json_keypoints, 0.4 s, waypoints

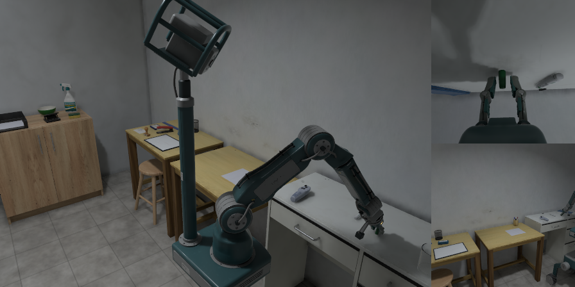R 582 -267 23, 58 -3 -81, 5 100 0, 24. Base. Camera -618 -689 842, 59 72 -37, 77 -63 0
{"arm": {"points": [511.8, -263.5, 120.2, 580.5, -289.3, 22.7, 582.9, -245.1, 22.7]}, "base": [0.0, 0.0, 0.000]}

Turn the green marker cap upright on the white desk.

{"arm": {"points": [514.4, -263.9, 115.1, 583.2, -289.8, 17.7, 585.6, -245.6, 17.7]}, "base": [0.1, 0.0, 0.000]}
